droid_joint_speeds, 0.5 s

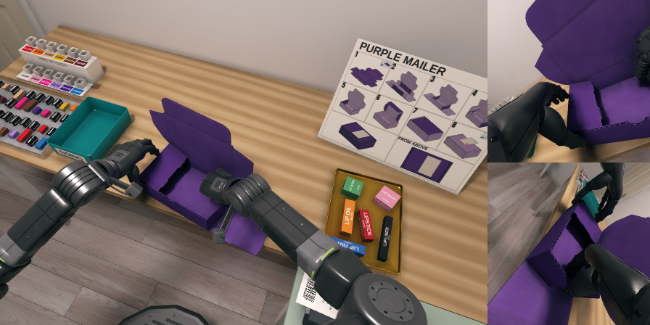R joints 63 39 -90 94 68 -34 -26, 479 -74 18, 28 -3 -96, 20 98 3, 0, tips 17 44 121, 19 57 125, 4 53 123, -12 53 122, -27 55 109. L joints 10 14 -26 117 -8 -72 35, 469 125 70, 27 -5 -96, -96 -4 -27, 85, tips 15 3 124, 19 -97 125, 4 -96 125, -12 -96 122, -27 -95 107. Torso joints 335. Base. Camera 132 -253 754, 54 18 -83, 34 -94 2

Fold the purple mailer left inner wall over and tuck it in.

[0.00, 0.00, 0.00, -0.01, 0.01, 0.00, -0.01, 1.00, 0.000, 0.000, 0.000, 0.000, 0.000, 0.000, 0.000, 0.000, 0.000, 0.000, 0.000, 0.000, 0.000, 0.000, 0.000, 0.02, 0.00, -0.02, -0.06, 0.05, 0.03, -0.05, 0.27, 0.000, 0.000, 0.000, 0.000, 0.000, 0.000, 0.000, 0.000, 0.000, 0.000, 0.000, 0.000, 0.000, 0.000, 0.000, 0.000, 0.000, 0.000, 0.000]
